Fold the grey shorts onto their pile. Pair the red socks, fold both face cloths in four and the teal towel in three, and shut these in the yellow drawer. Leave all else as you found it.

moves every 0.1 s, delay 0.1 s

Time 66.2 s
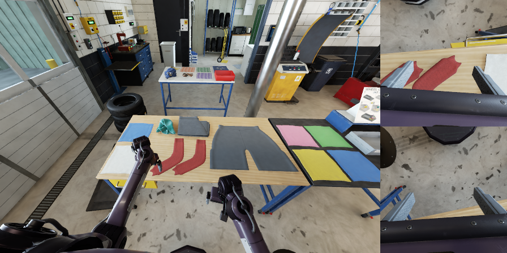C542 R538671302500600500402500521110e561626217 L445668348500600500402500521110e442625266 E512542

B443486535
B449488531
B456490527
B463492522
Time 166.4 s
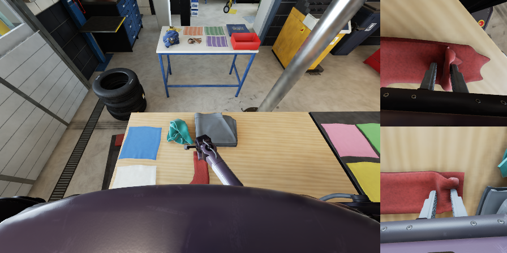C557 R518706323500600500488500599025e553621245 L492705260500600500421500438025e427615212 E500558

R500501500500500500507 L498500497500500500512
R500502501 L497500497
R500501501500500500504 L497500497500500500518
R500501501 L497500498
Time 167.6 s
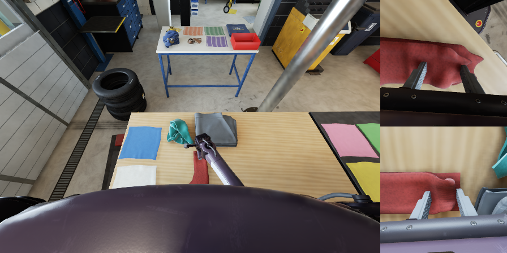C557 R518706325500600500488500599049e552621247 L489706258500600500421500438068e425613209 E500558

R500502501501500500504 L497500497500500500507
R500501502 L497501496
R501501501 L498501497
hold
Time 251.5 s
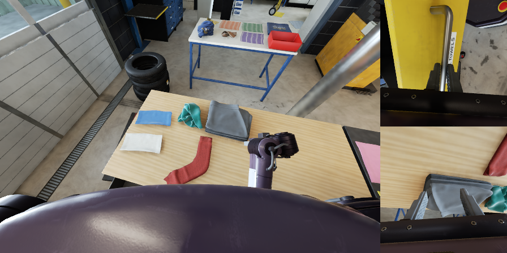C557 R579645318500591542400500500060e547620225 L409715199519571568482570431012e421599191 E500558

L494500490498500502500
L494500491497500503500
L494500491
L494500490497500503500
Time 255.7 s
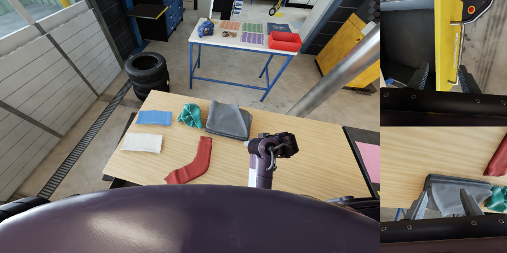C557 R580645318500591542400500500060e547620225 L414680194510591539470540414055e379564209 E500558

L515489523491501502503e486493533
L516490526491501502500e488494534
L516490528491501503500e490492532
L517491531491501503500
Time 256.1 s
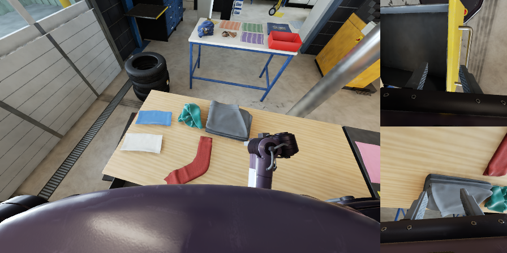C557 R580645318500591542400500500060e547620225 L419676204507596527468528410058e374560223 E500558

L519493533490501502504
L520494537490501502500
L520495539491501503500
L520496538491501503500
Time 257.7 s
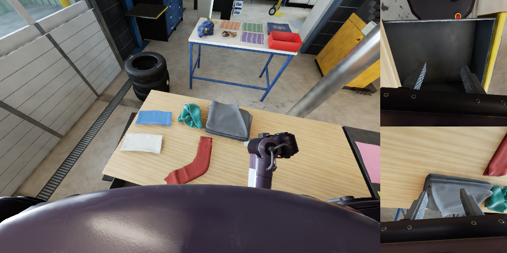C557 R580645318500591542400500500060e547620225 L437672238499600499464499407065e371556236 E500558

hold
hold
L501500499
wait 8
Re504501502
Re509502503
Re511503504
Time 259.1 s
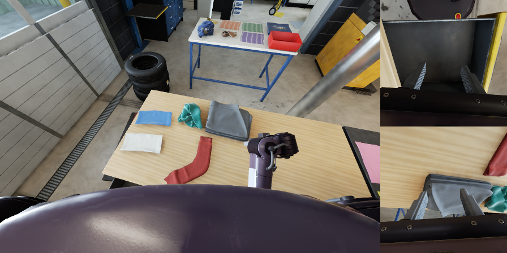C557 R580645318500591542400500500060e549620226 L437672238499600499464499407065e371556236 E500558

R501499504
R502499510500499498500
R502499516500499496500e505502508
R501499521501498496500e505501511
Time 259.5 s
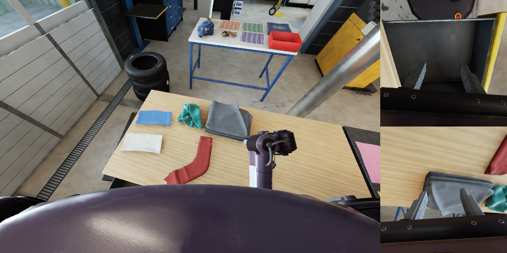C557 R580645322503591542400503499060e552621228 L436672238498600499464499407065e371556236 E500558

R500499524501498495500e507502513
R499498524501498495500e508502514
R498498524502498496500e505501516
R497499524502498496500e501501518 L501500498
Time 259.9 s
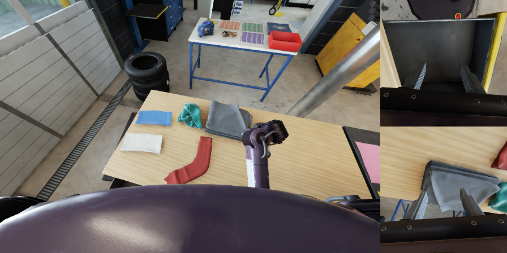C557 R579645335508590544401511496060e556621235 L436672238499600499464499407065e371556236 E500558

R495499523502498496500e498500518
R493499523502498496500e494499517
R491501522502497496500
R491502522502497496500
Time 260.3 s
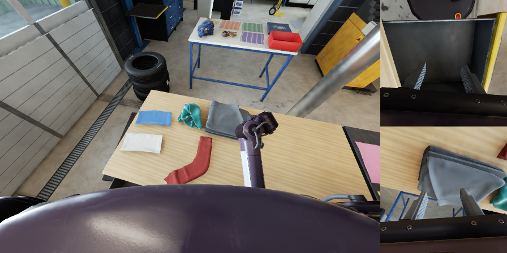C557 R576645344512588546402517493060e555621242 L437672238499600499464499407065e371556236 E500558

R490504521502497497500
R489506519502497497500
R489508518502497497500
R488509516502497498500
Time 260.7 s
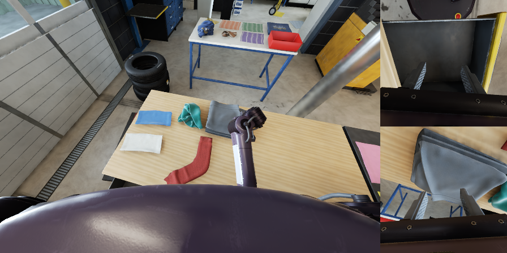C557 R571648353514586548403522489060e548620247 L437672237499600499464499407065e371556236 E500558

R490509511501498499500e493499503
R493508506500498499500
R498505503
hold
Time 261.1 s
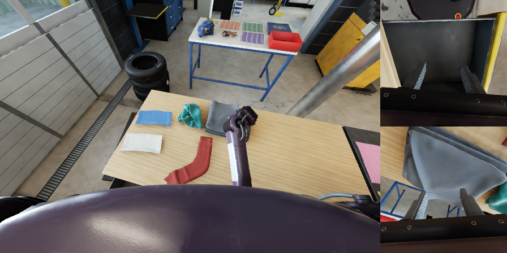C557 R568651357514586549404524486060e546620248 L437672237499600499464499407065e371556236 E500558

hold
hold
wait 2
R501499500501500500500e503501499
R502498502e507501498
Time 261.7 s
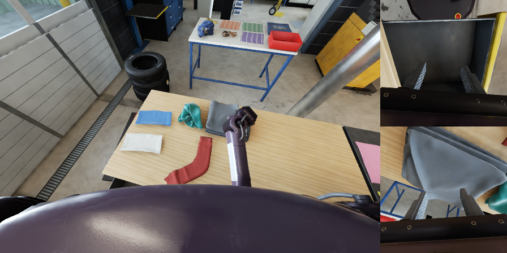C557 R568651358514585550404524486060e546620247 L437672237499600499464499407065e371556236 E500558

R503496504502500500500e511502498
R503494507503500501500e516502498
R503494508503500501500e521503497
R502494507503500501500e524502496
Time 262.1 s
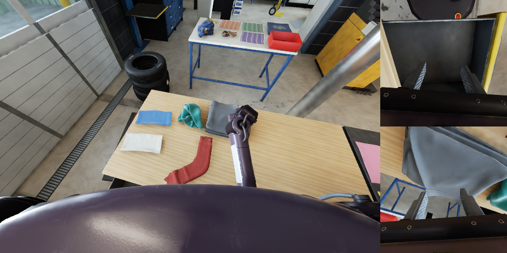C557 R568649361514584553404524487060e554621246 L437672237499600499464499407065e371556236 E500558

R500496504e525501495
R498498500500499501500e526500495
R498501496e526499495
R499503493498500500500e525498495
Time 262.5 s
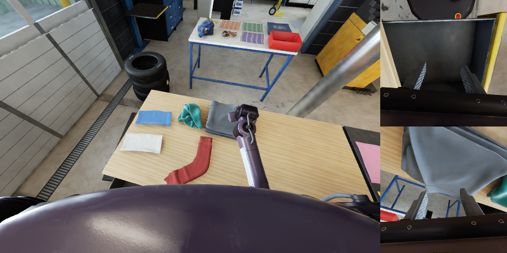C557 R567649361513584553404523487060e566621244 L437672237499600499464499407065e371556236 E500558

R499504491498500500500e522497496
R500505491498500500500e517497497
R501505492498500500500e512498498
R501503494498500500500e507499499
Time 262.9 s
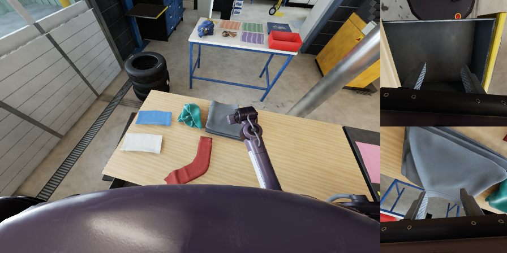C557 R567651358514585550404524486060e575620242 L436672237499600499464499407065e371556236 E500558

Re502500500
hold
hold
R501498499 L500498499
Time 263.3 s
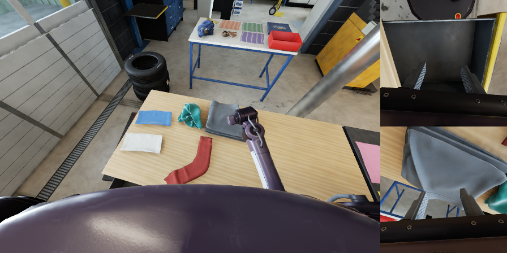C557 R567651358514586549404524486060e576619242 L436672237499600499464499407065e371556236 E500558

R501493499e499493501 L501493499e500493500
R501485499e500484500 L501485499e500486500
R501478499e500479501 L501479498e500479500
R501475498e499479501 L501475498e500475502
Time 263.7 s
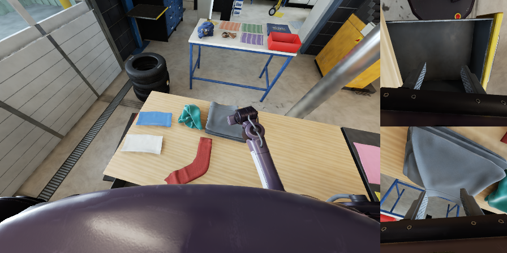C557 R567651357514586549404523486060e575621242 L436672237499600499464499407065e371557236 E500558

R501475499e499479502 L501474499e499475502
R501477499e500479502 L500477500e500477501
R501481499e500479501 L500482498e500482499
R501489499e501483500 L500489499500500500500e501489497
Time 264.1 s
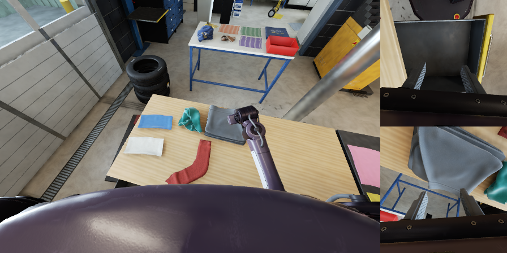C557 R567650357514586549404523486060e575620242 L436671238499600499464499407065e371555236 E500558

Re501492500
hold
hold
L501499499
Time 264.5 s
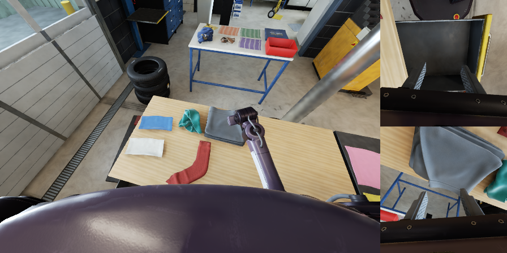C557 R567652357514586549404523486060e576619242 L436672237499600499464498407065e371556236 E500558

hold
B496499498
B485495494
B470490488
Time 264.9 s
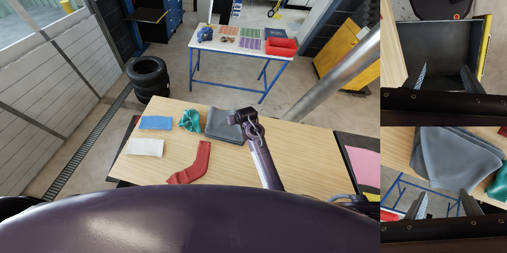C558 R568652356514586549404524486060e576619241 L437672236499600498464498407065e372556234 E500558

B458486483
B452485480
B452485480
B459487483
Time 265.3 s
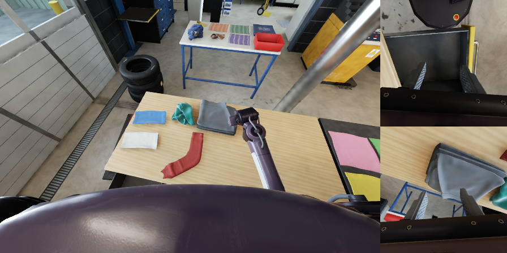C557 R567651357514586550404523486060e575620243 L436672237499600499464499407065e370556237 E500558

B473491489
B489497495
hold
hold
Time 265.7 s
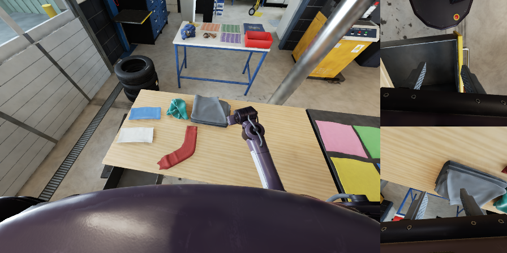C557 R567652359514586550404523486060e575620245 L436672239498600499464499407065e371556237 E500558

hold
hold
hold
hold
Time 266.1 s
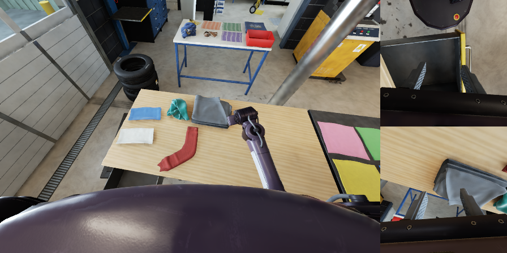C557 R567651357514586549404523486060e576619242 L436672237499600499464498407065e371556236 E500558

hold
hold
hold
L503505508500503500500
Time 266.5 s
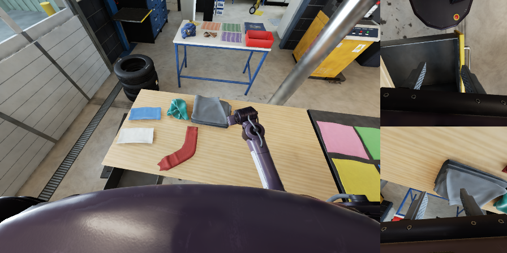C557 R567652358514586549404523486060e576619242 L436672237499600499464498407065e371556236 E500558

L506510517500507500500
L510515529500511500500
L513519537500514500500
L515520541500515500500
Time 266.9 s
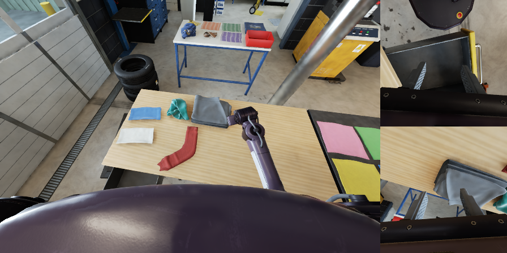C557 R567652358514586549404523486060e575620242 L441680252499600499447499415065e374568234 E500558

L516518541500515499500
L517516540500515499500
L519513539501514500500
L520508538501513500500
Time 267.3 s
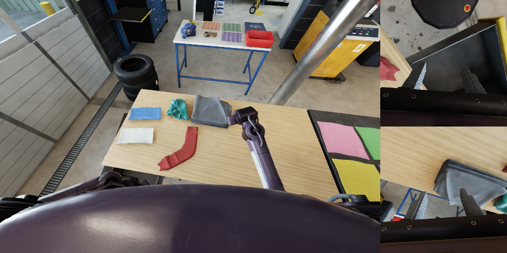C557 R567652357514586549404523486060e576619242 L448686268500600500431500427065e383587235 E500558

L519504538500512500500
L520502538500505500500e526530524
L522500538500498500500e528527525
L524499537500495500500
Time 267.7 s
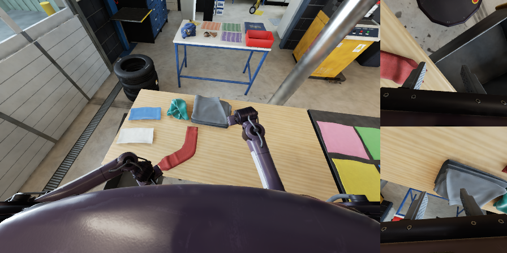C557 R567652357514586549404523486060e575619242 L457688286500600500425500433065e394601245 E500558

L526499536500495500500
L527500535500495500500
L529500535500495500500
L530499535500495500500
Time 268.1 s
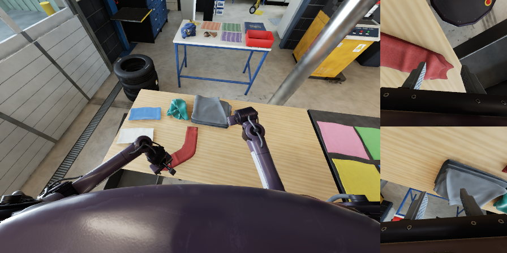C557 R567652357514586549404523486060e575619242 L470688304500600499432500427065e410610256 E500558

L532499534501495500500
L533499534501495500500
L534499534501495500500e543505524
L535498533501495500500e548506516
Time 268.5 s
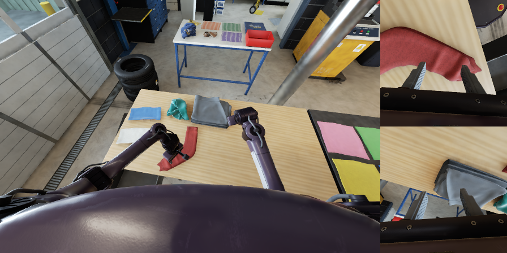C557 R567652357514586549404523486060e575619241 L483688318500600500437500423065e427613267 E500558

L535499530500495500500e546503512
L529499524500496500500e536499510
L520499517e524498508
L509499508501499500500
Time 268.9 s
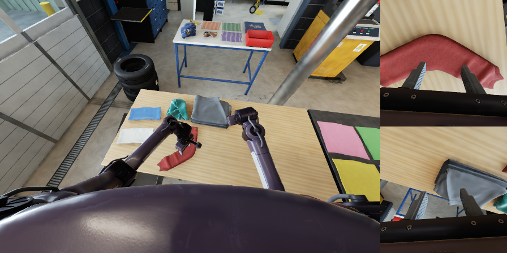C557 R567652357514586549404523486060e575619241 L497688329500600499441499419065e443613272 E500558

hold
hold
hold
hold
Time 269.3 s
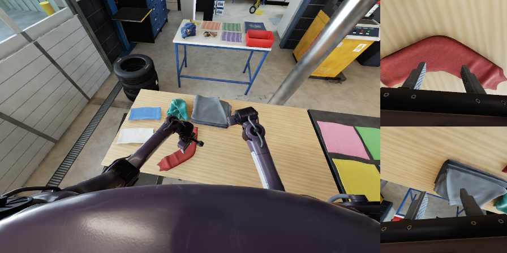C557 R567651357514586549404523486060e575619241 L497688330500600500442500419065e444613272 E500558

hold
hold
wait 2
L499504499
L499510500e499500500
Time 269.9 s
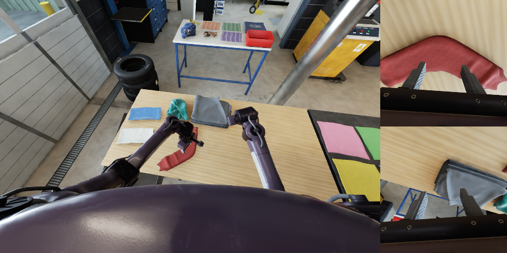C557 R567652357514586549404523486060e575619241 L497688330500600500442500419065e443613272 E500558

L499517500500499500500e500500498
L499521499
L498523500501499500500
L498522501
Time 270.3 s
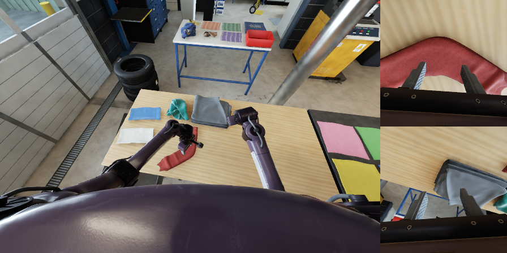C557 R567652357514586549404523486060e575619241 L496698330500600500443500418065e443613272 E500558

L499517500500499499500
L499512500500499499500
L499506499
L500501499501500500500
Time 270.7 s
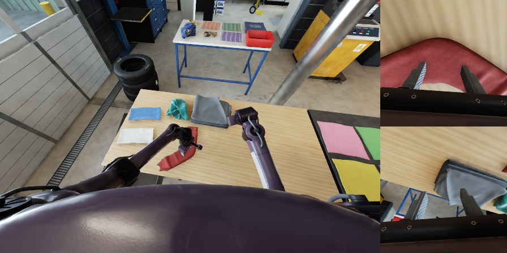C557 R567652357514586549404523486060e575619241 L496704330500600500444500417065e444612273 E500558

hold
L499499498
hold
L499499499
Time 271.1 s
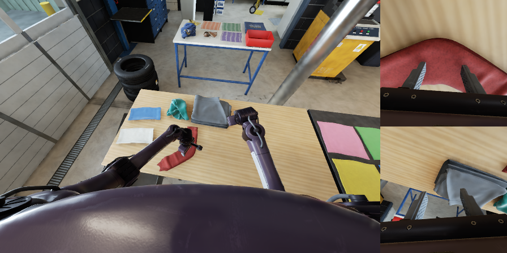C557 R567652357514586549404523486060e575619241 L496704330500600500444500417065e443613273 E500558

L499500500
L499501499
L500501499
L500501499
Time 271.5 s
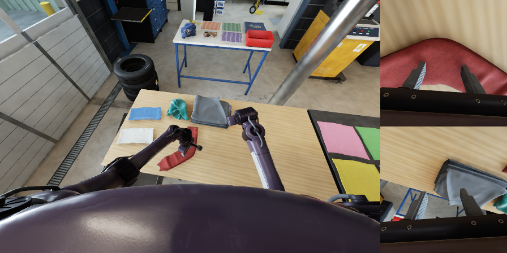C557 R567652357514586549404523486060e575619241 L496704330500600500444500417065e443612273 E500558

L499501499
L499501499500500500493
hold
hold
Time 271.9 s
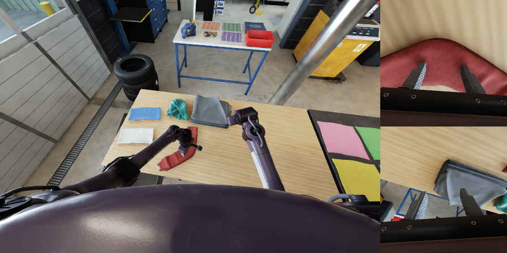C557 R567652357514586549404523486060e575619241 L496705330500600500444500417065e444612273 E500558

hold
hold
hold
L499501499500500500494
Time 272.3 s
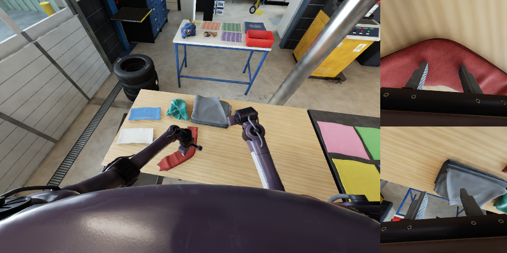C557 R567652357514586549404523486060e575619241 L496705330500600500444500417058e444612273 E500558

hold
L500500499500500500493
L500501499
L499502499
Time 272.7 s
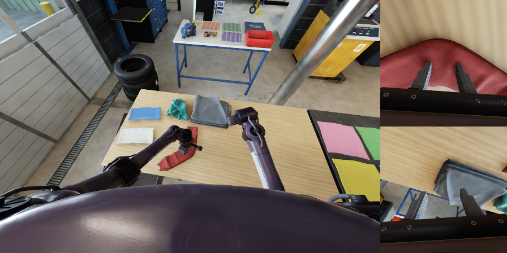C557 R567652357514586549404523486060e575619241 L496706330500600500444500417045e444612274 E500558

L499503499
L499503498500500500494
L499503498
hold
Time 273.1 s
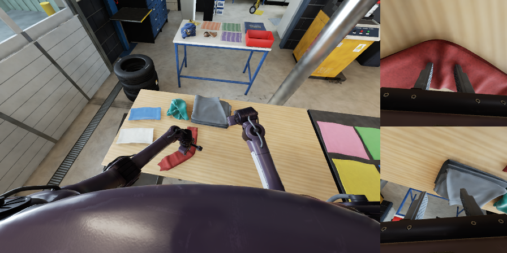C557 R567652357514586549404523486060e575619241 L496707331500600500444500417039e445612274 E500558

hold
L499502498500500500493
hold
hold
hold
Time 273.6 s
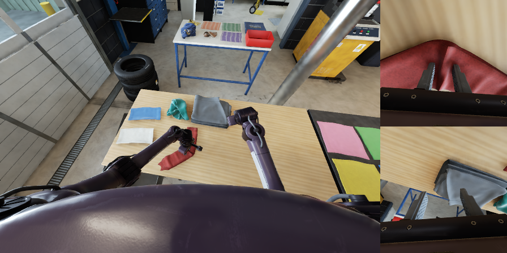C557 R567652357514586549404523486060e575619242 L496707331500600500444500417032e445612274 E500558

L499502498500500500494
hold
L498502498500500500497
hold
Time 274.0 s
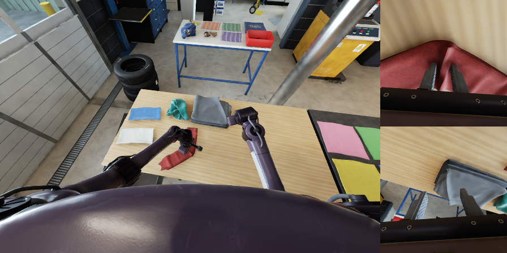C557 R567652357514586549404523486060e575619242 L496707331500600500443500418024e445612274 E500558

L498502498500500500496
hold
L498503498500499500497
hold
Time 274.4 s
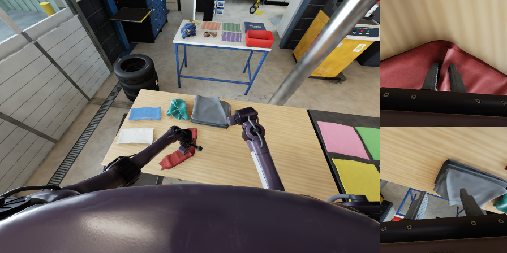C557 R567652357514586549404523486060e575619242 L496707331500600501444500417018e444612274 E500558

L498502498500500500495
hold
L499502499499500500493
L499502498499500500493
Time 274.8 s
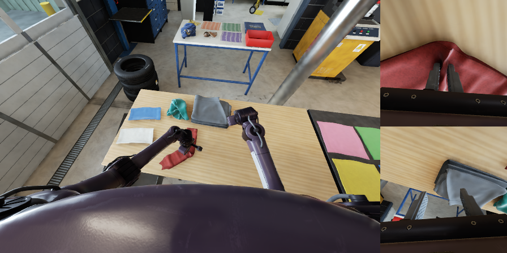C557 R567652357514586549404523486060e575619242 L497707331500600500443500418007e445612274 E500558

hold
hold
L498503498
hold
L498502498
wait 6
L498503498
hold
hold
L498502498
hold
hold
hold
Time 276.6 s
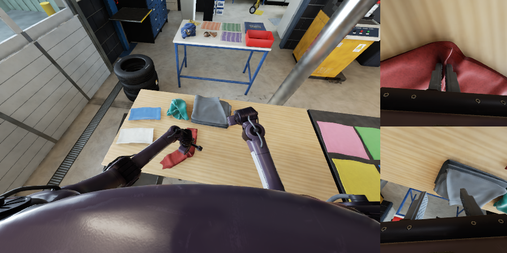C557 R567652357514586549404523486060e575619242 L496707331500600500443500418007e445612274 E500558

L498503498
hold
hold
L498502498
hold
hold
L498503498
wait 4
L498502498
hold
hold
L498503498
hold
hold
hold
L498502498
hold
hold
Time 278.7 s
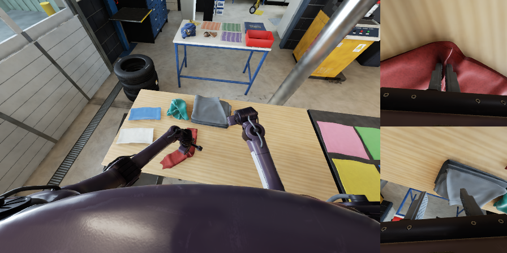C557 R567652357514586549404523486060e575619242 L496707331500600500443500418007e445612274 E500558

L498503498
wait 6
L498502498
hold
hold
L498503498
hold
hold
hold
hold
L499494499501500500500
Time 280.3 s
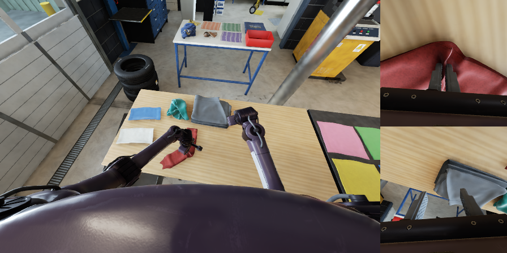C557 R567652357514586549404523486060e575619242 L496707331500600500443500418007e445612274 E500558

L499488499503499499500
L498480499504499499500
L498473498504500499500
L499470499505500499500
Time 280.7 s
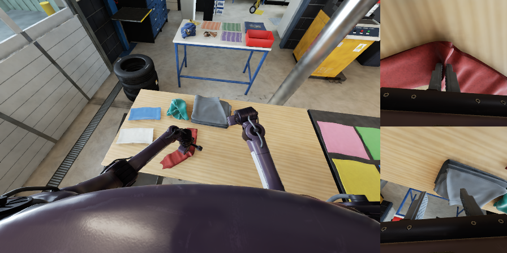C558 R567652357514586549404523486060e575619241 L496698330501600505444505417006e440614269 E500558

L499470498505500500500
L499470498505500500500
L499471499505500499500
L499471499506500499500
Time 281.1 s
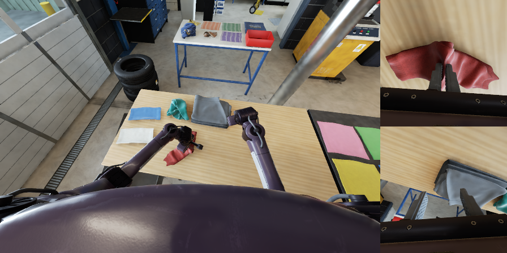C557 R567652357514586549404523486060e575619241 L496687330502599512444511418006e436616264 E500558

L498470498507500499500
L497470497508500498500e492504484
L496471497509500498500e490504482
L495471497509500499500e488502485
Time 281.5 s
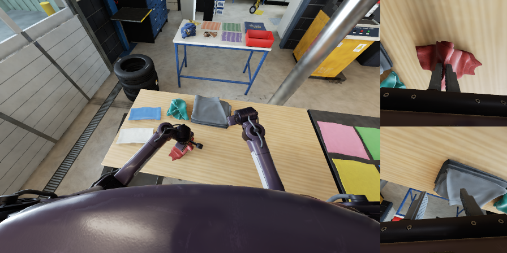C557 R567652357514586549404523486060e575619241 L495672330505597525445524420006e432618256 E500558

L493471497508500499500e487499490
L493471496508500498500e485498492
L493472495508500498500
L494477496507500499500
